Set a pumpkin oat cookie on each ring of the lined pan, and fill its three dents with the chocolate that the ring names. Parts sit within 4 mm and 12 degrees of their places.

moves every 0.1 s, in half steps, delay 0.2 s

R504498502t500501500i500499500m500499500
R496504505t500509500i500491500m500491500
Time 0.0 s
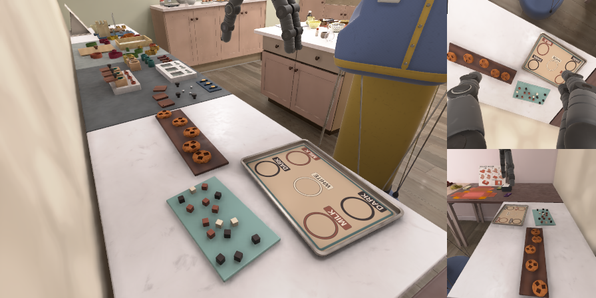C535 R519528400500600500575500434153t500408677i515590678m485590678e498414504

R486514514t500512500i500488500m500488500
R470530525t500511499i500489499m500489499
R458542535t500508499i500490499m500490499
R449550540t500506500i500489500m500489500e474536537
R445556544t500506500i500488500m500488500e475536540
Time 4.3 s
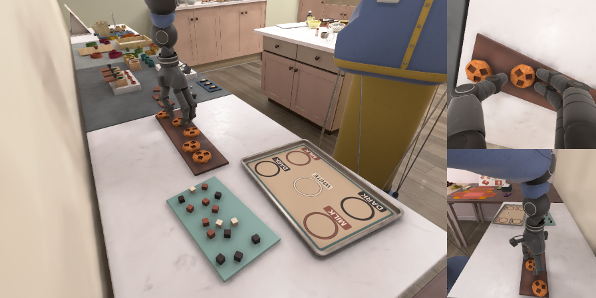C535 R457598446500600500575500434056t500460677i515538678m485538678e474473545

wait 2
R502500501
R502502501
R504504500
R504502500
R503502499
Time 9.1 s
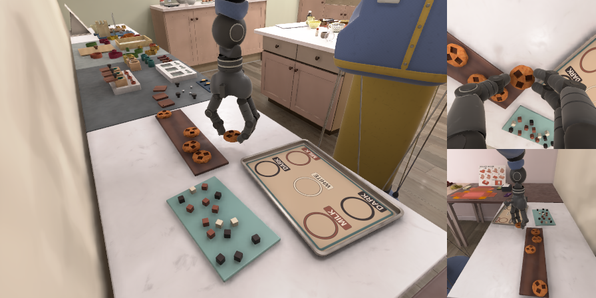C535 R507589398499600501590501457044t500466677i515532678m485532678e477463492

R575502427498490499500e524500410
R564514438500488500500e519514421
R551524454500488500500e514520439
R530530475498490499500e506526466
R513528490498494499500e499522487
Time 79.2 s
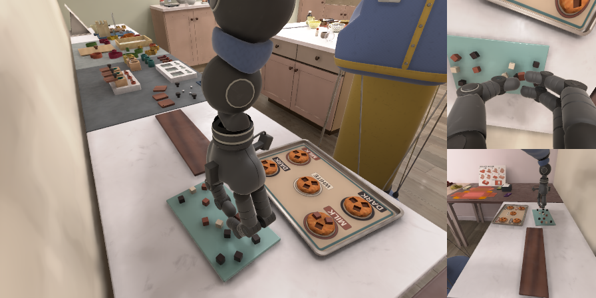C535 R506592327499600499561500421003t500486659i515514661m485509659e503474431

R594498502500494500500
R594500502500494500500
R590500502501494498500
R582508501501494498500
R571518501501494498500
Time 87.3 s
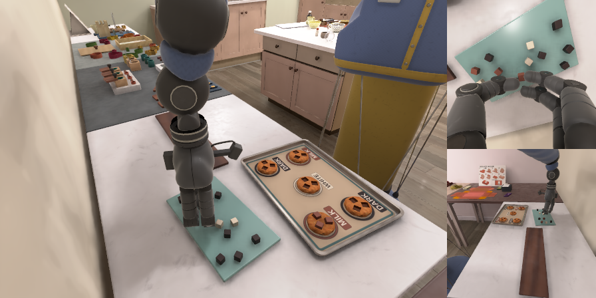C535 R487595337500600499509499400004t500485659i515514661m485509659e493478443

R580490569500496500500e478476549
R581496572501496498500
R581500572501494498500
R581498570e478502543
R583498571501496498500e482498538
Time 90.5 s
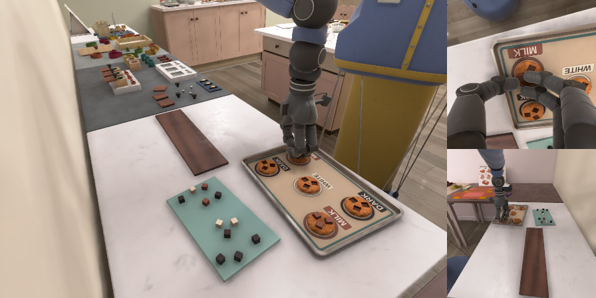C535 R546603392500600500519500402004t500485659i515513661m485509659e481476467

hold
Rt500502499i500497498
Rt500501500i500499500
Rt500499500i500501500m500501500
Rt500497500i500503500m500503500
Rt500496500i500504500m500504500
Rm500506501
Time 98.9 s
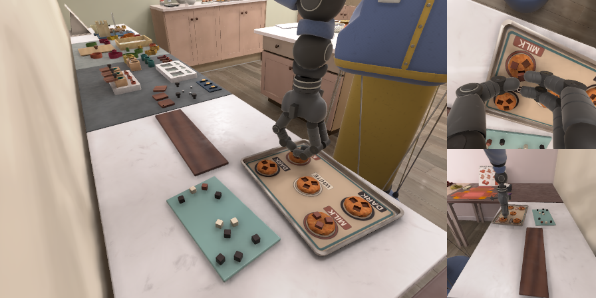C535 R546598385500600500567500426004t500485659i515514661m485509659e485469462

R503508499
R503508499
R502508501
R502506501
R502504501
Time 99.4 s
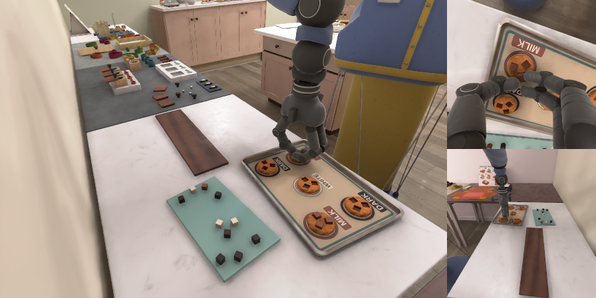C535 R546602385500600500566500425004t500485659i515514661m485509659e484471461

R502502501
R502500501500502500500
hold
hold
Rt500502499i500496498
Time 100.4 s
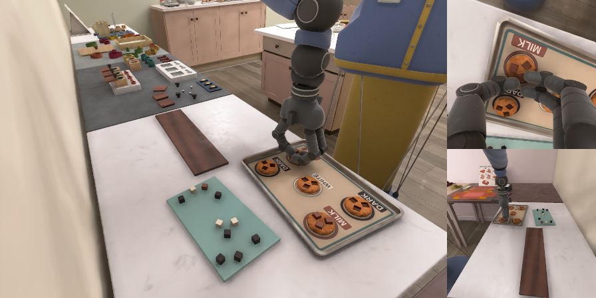C535 R545603385500600500565500424006t500484659i515514661m485510659e484472461

hold
Rt500500499i500500499
R503496499m500502500
R503488499m500501500
R500476500499498502500
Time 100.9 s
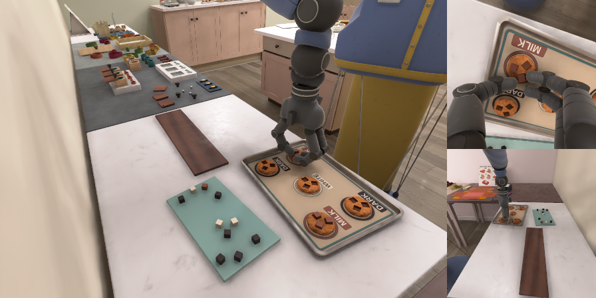C535 R545603385500600500565500424012t500482658i515517660m485516660e484472461

R494466498499490502500
R485464494500482500500e501472513
R474470489500472500500
R467480486500464500500
R462488482500460500500
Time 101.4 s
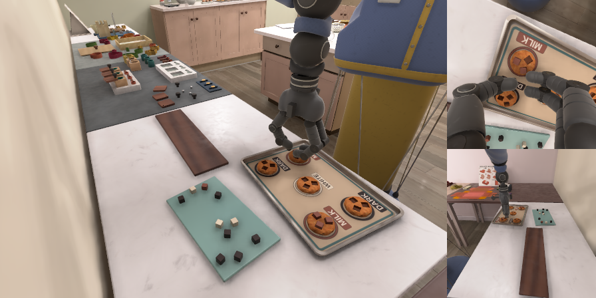C535 R542596384500600500574500433012t500482658i515517660m485516660e485466464

R460492481500460500500
R461496484500460500500e500490504
R461496484499460502500
R463496485499458502500
R462498482499460502500
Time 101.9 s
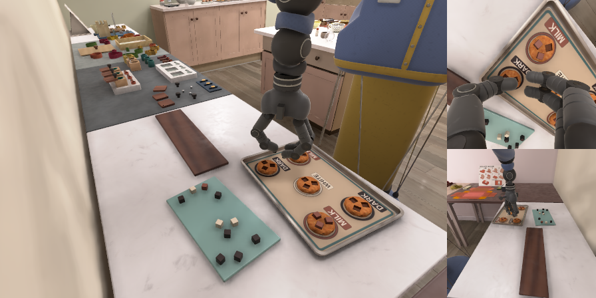C535 R531595380500600500593500464012t500482658i515517660m485516660e485463466

R461498484499460502500
R461498484500460500500
R461496484500460500500e503492499
R462496482499460502500e507486494
R460496481499460502500
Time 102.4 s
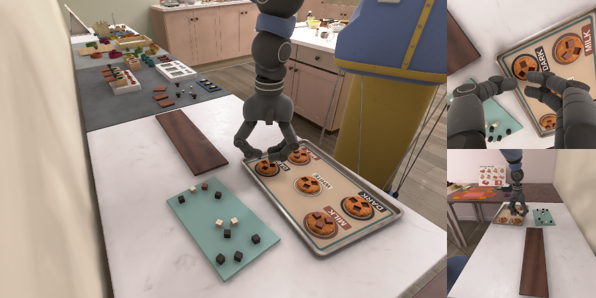C535 R522595376500600500600500496012t500482658i515517660m485516660e485462466

R461496484499460502500
R460498486500460500500
R461498484500460500500
R461498484499460502500
R461498484499460502500
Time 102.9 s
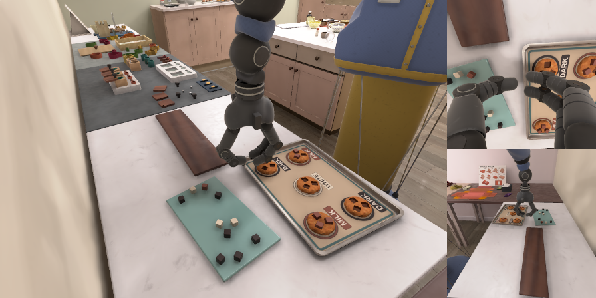C535 R510594371500600500593499536012t500482658i515517660m485516660e486458464

R462496482497460501500e496516498
R462496482498460499500e494522500
R460498486500460500500e499514493
R461496484499460502500
R462496482499460502500e503508488
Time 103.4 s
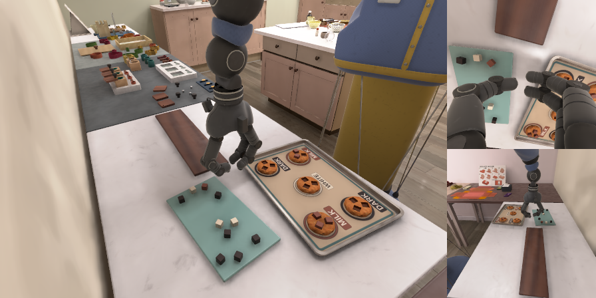C535 R499595366501600500574499567012t500482658i515517660m485516660e486460463

R462498482499460502500e497524492
R461504484499460502500e496530490
R462510487499462502500e502516486
R474516489499466502500e505510483
R484516491499474502500e498526488
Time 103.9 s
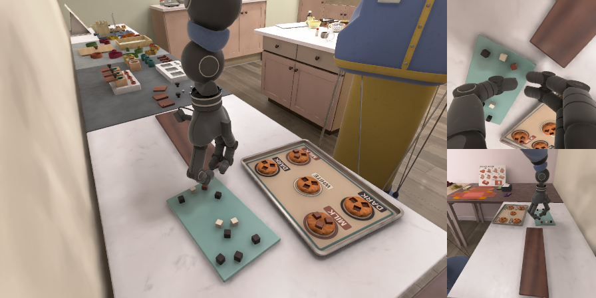C535 R488596362500600500546500589012t500482658i515517660m485516660e487462461

hold
R498502499500496500500
hold
hold
hold
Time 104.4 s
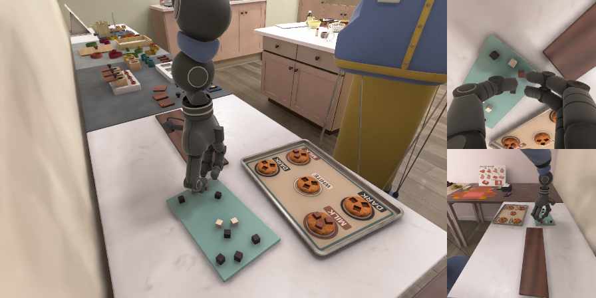C535 R486598361500600500535500594012t500482658i515517660m485516660e487465460

hold
R504496502
hold
R503496499
R503496499
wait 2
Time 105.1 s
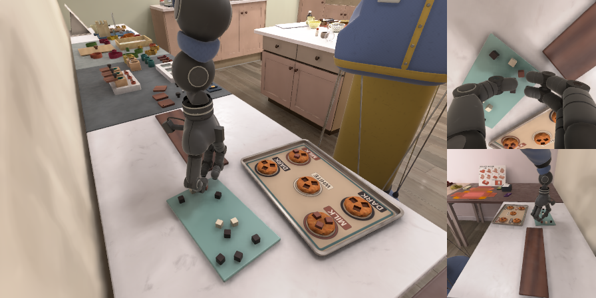C535 R486598361500600500535500594012t500482658i515517660m485516660e487465460

R503502499500504500500
R503512497500508500500
R503518497499508502500
R503518499
R502510501
R502506501500500500500
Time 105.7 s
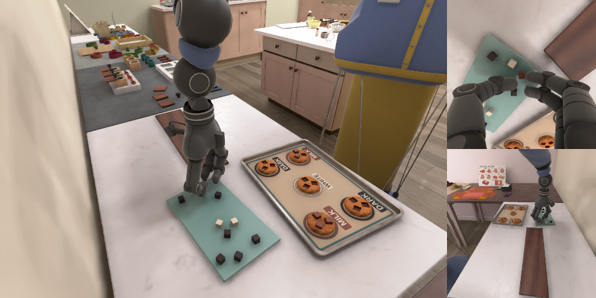C535 R486602360500600500539500592012t500482658i515517660m485516660e486468459

hold
hold
Rt500501500i500499500m500499500
Rt500505500i500495500m500495500
hold
Rt500504500i500495500m500495500
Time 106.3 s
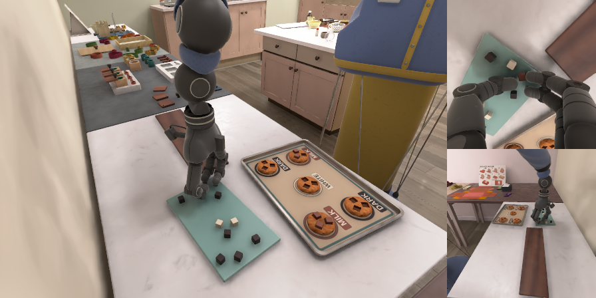C535 R486603360500600500539500592010t500483658i515515660m485515660e486468459

Rt500499500i500499500m500495500
Ri500500499m500495500
Rt500501499i500498499m500500499
Rt500504498i500496498m500500499
hold
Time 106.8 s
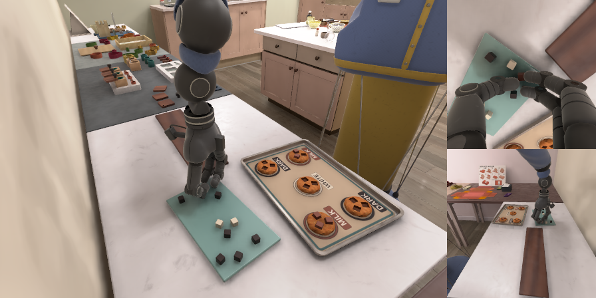C535 R486603360500600500539500592004t500485658i515513660m485508660e486468459

hold
R502488501
R504478502
R506462500
R514452503500498500500
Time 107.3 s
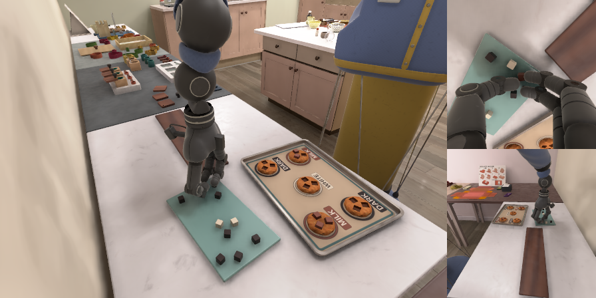C535 R486601360500600500539500592004t500485658i515514661m485509659e486467459

R538454513500496500500
R567466527500496500500e499476517
R589478536500496500500
R599488538500494500500
R603496540503494499500
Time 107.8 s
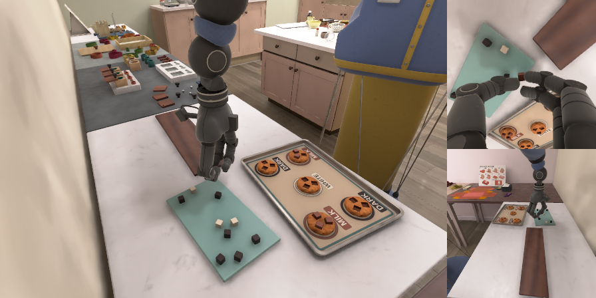C535 R498592365499600499537501593004t500485658i515514661m485509659e486460464

R602498542503496499500e498498506
R604500543501496498500e501494503
R604498541501496498500
R604498541501496498500
R603498540501494498500
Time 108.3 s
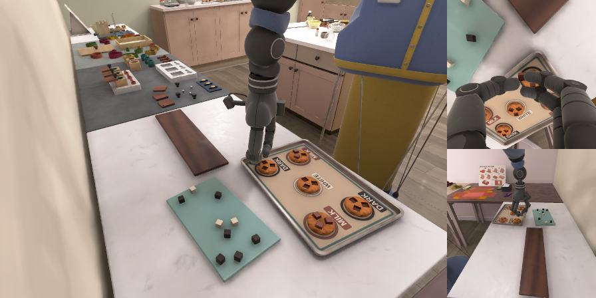C535 R524592376499600499533501595004t500485658i515514661m485509659e486458466

R602500542
R603500540503496499500e511498474
R588508534503496499500
R569516526501494498500
R543526517501496498500
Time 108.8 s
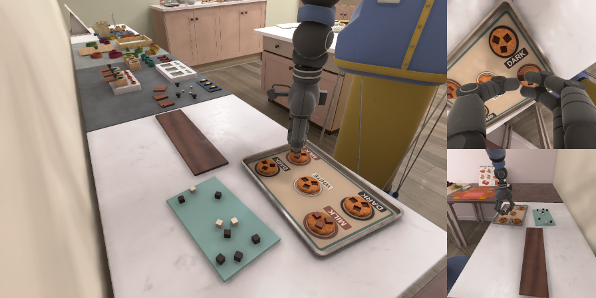C535 R549593386499600500529501596004t500485658i515514661m485509659e488458460

R520524508
R507516503500498500500
hold
hold
R503496499
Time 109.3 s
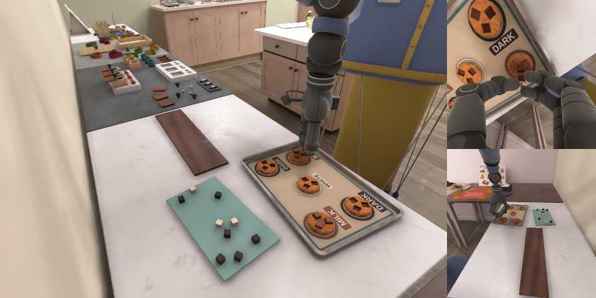C535 R555598389500600499526501596004t500485658i515514661m485509659e489462457

hold
R503502499500502500500
R502506496500504500500
R502510496500504500500
R501510498
R502510501
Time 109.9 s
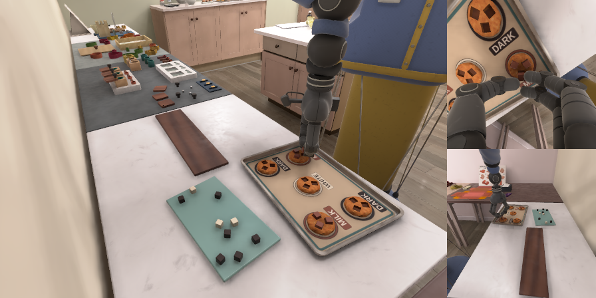C535 R555600388500600500528500596004t500485658i515514661m485509659e489463457

R504508502
R504506502
R503506499
hold
hold
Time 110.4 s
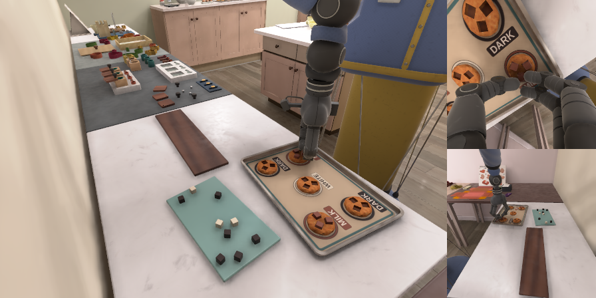C535 R555602388500600500528500596004t500485658i515514661m485509659e488465456

hold
Rt500502499i500496498
Rt500501500i500499500
Rt500499500i500501500m500501500
Rt500497500i500503500m500503500
Rt500496500i500504500m500504500
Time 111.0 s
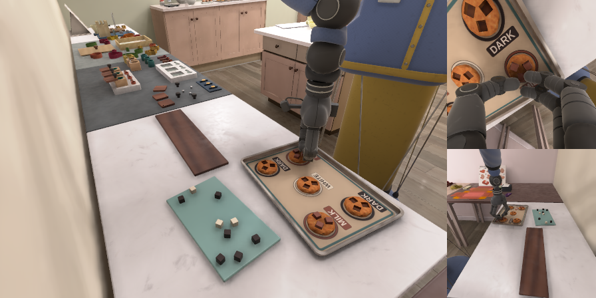C535 R555602388500600499528501596004t500485659i515514661m485509659e488465456

Rt500498500i500503500m500506501
Rm500505501
hold
R502496501i500499499m500502500
R502488501500502500500
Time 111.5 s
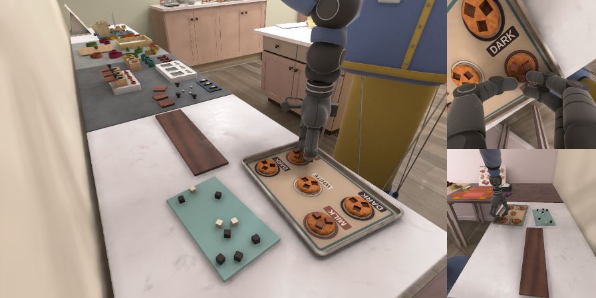C535 R555602388500600499528501596012t500482659i515517661m485515660e488465456

R501476498500504500500e502484505
R496466490500508500500
R488462478502510501500
R471470456502510501500
R458480435500508500500
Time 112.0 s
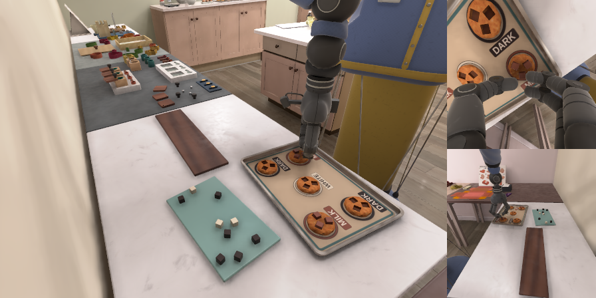C535 R554598387500600499532501595012t500482659i515516660m485516660e489461457

R447490418500510500500e512504477
R441496411499510502500e515504469
R440498408499510502500e517508464
R440498410497510501500e518514462
R440496408497510501500e519516460
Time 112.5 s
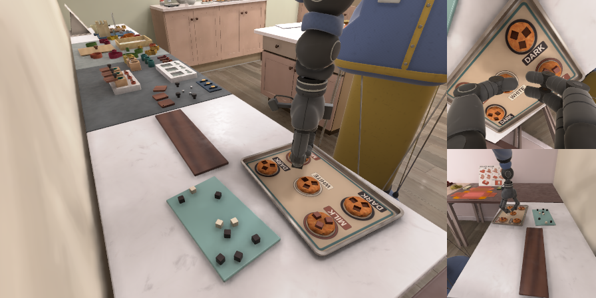C535 R541594368500600500540500592012t500482659i515516660m485516660e493461451

R440496410497510501500e523516455
R440498410499510502500
R440498410499508502500
R442498409499508502500
R440498408497510503500
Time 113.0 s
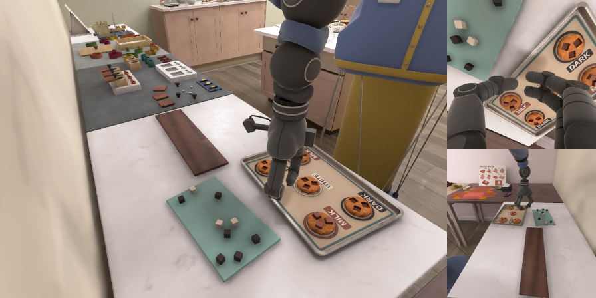C535 R525594344501600501548499588012t500482659i515516660m485516660e499464438

R440498410497510503500
R442500414499510502500e549530434
R451504424499510502500e551532433
R462508439498510504500e545534443
R477516462498508504500e528536464
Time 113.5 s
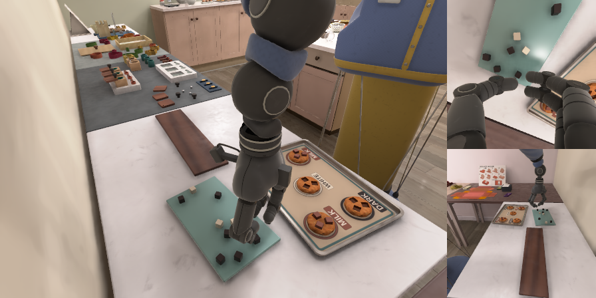C535 R509594321501600501556499583012t500482659i515516660m485516660e511471422

R488518482e515532478
R496512494497502501500e507520488
R501504498499502502500
hold
hold
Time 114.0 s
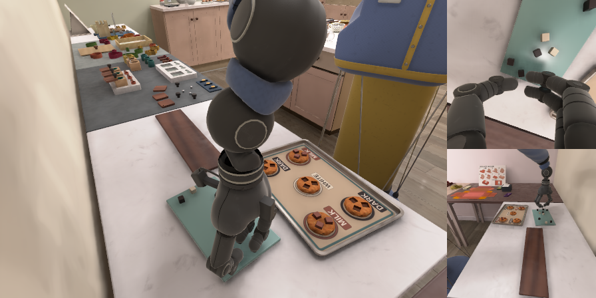C535 R504598313500600500560500580012t500482659i515516660m485516660e515475417

R504508500
R503518499500502500500
R503520499
R502514501
R504508502
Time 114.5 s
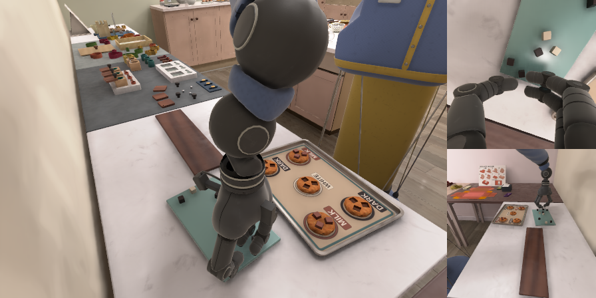C535 R504601313500600500561500580012t500482659i515516660m485516660e515478416

R504504502
hold
Rt500504500i500496500m500496500
R502498501t500505500i500495500m500495500
Rt500505500i500495500
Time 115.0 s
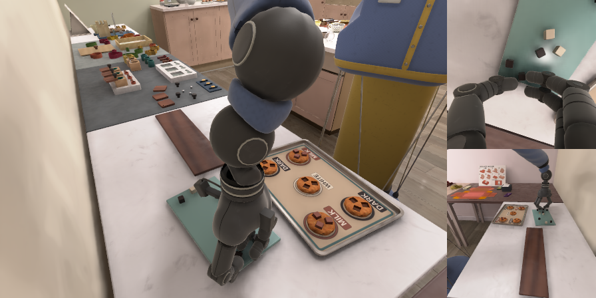C535 R504603313500600500561500580012t500482659i515516660m485516660e515479416

Rt500499500i500499500m500495500
Ri500500499m500495500
Rm500495500
Rt500503499i500498499m500500499
Rt500504498i500497499m500501499
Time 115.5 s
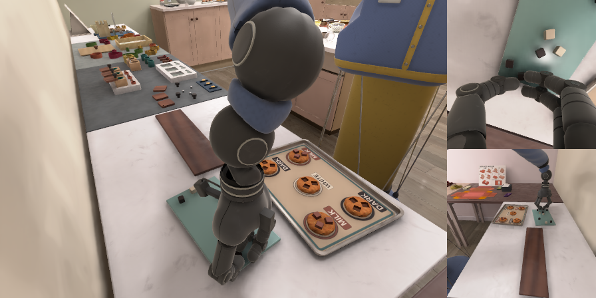C535 R504603313500600500561500580004t500484659i515513660m485509660e515479416

Ri500496499m500501499
hold
hold
R502488501
R504476502
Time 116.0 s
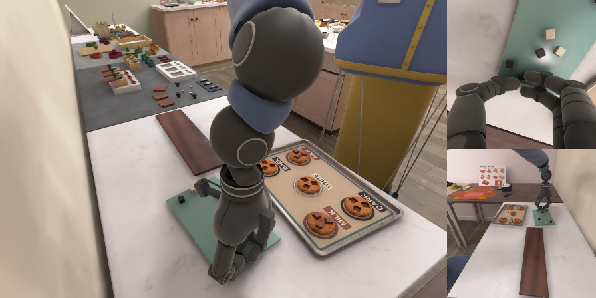C535 R504603313500600500561500580004t500485658i515514660m485508659e515479416

R505462504500504500500
R506452511500510500500
R513454536500516500500
R523464566500522500500
R527478587500524500500
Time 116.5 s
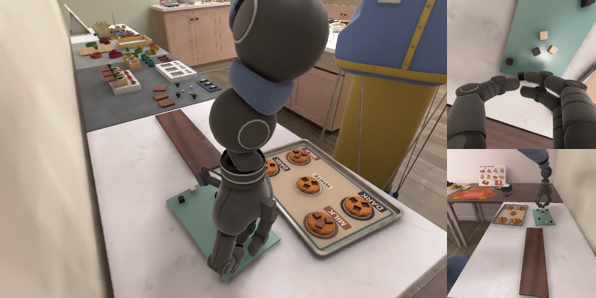C535 R505595315500600500564500577003t500485658i515514661m485508659e512473421

R530490595500524500500e441490575
R534498596501524498500e446494573
R536498597501524498500
R534498596503522499500
R533498598503522499500
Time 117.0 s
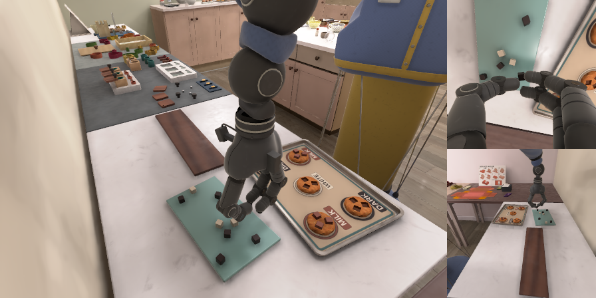C535 R511592337499600499579501561003t500485658i515514661m485508659e496468442

R533498598503524499500
R533498598501524498500e462506571
R534498596501524498500e468504567
R533502594503524499500e472504562
R529512581503524497500
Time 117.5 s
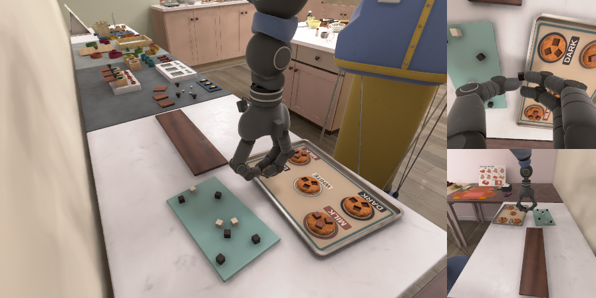C535 R519592363499600499590502543003t500485658i515514661m485508659e485468461

R525520566503522497500
R516526541503520499500
R509524521500516500500
R504514506
hold
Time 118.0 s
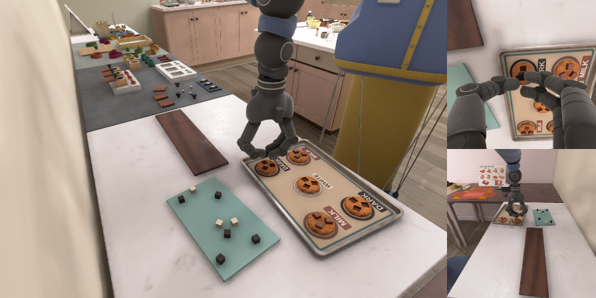C535 R525597379499600499597501525003t500485658i515514661m485508659e481473470

Rt500503499i500495497
hold
R502500501
R502504501500502500500
R502506501500504500500
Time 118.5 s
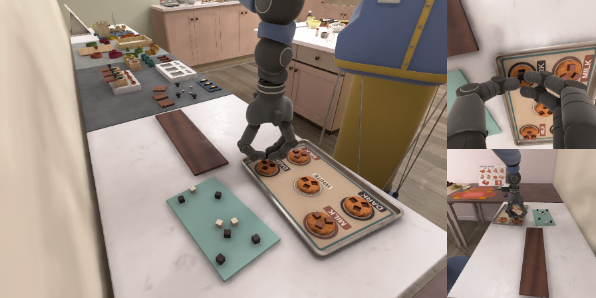C535 R525598380500600499597500523003t500485659i515514660m485508659e480473470

R503508499500506500500
R503508499
R504510500
R502508501
R502506501
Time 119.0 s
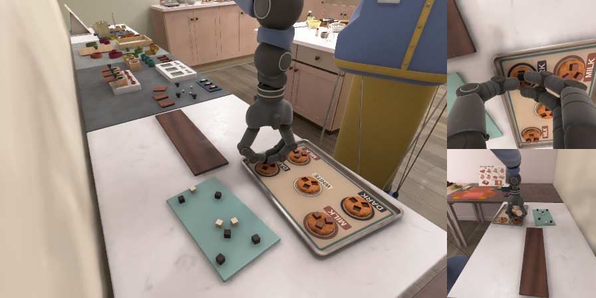C535 R525601380500600499598500520004t500485659i515513660m485508659e480476470

R502504501
R504504502
hold
hold
R503496499
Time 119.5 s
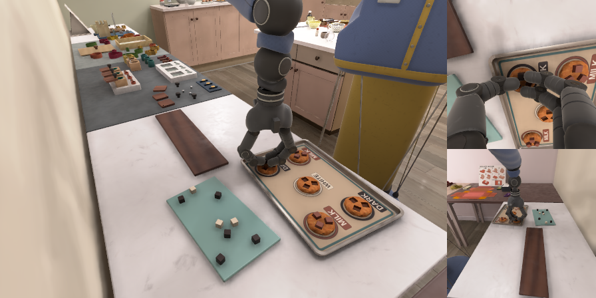C535 R525603380500600499598500520004t500485659i515513660m485508659e480477470

hold
Rt500502499i500497499
Rt500501500i500499500
Rt500499500i500501500m500502500
Rt500497500i500503500m500503500
Rt500496500i500504500m500504500
Ri500502500m500506501
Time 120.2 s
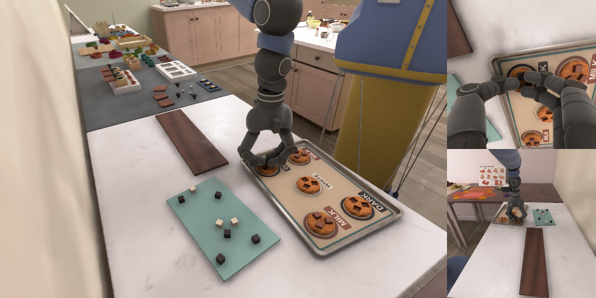C535 R525603380500600499598500520006t500484659i515514660m485510659e480477470

hold
hold
R502494501t500500499
R502484501m500501500
R502472496
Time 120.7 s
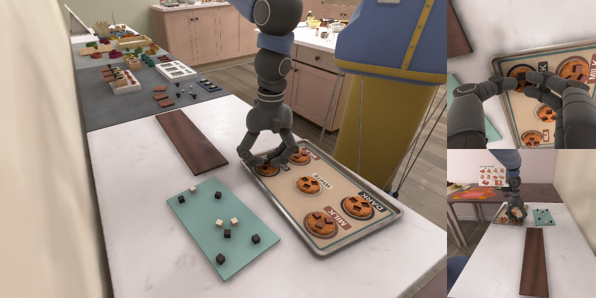C535 R525603380500600499598500520012t500481659i515517660m485516660e480477470

R496462488500504500500e507476494
R487462469502510501500e509478484
R473470444500514500500e513492469
R466484425500516500500e516506457
R459492416500518500500e524506443
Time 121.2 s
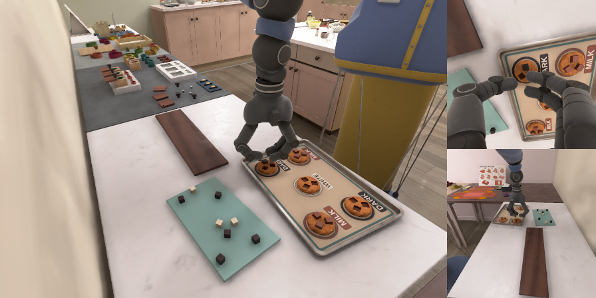C535 R522595374500600500599500514013t500482658i515517660m485516660e482472467

R459496416500518500500
R458496413499518502500
R458496413499518502500
R458496413499518502500
R458496413498518504500
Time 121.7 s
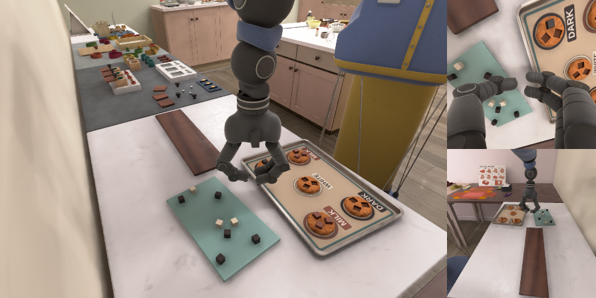C535 R511594354501600500600499499013t500482658i515517660m485516660e487473455

R458498413498516504500e542512429
R460500419499516502500
R465504427497518501500
R473512446499518502500
R483518467498514504500
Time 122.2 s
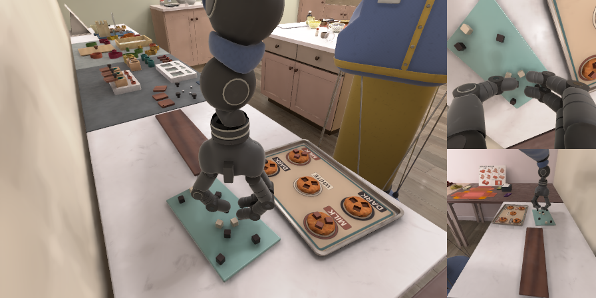C535 R500595330501600501598499482013t500482658i515517660m485516660e499478434

R494516482498510504500
R498508495
hold
hold
hold
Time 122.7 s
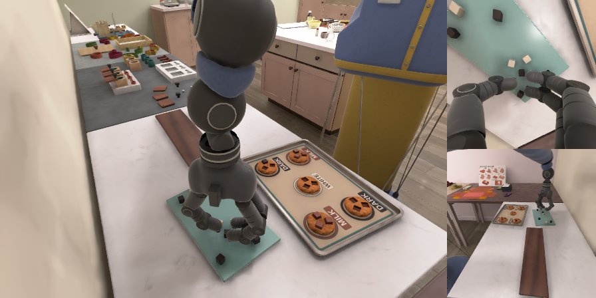C535 R497598325500600500597500475013t500482658i515517660m485516660e502482430

R504508502500504500500
R501516503500506500500
R501520503500506500500
R502514501
R504510502
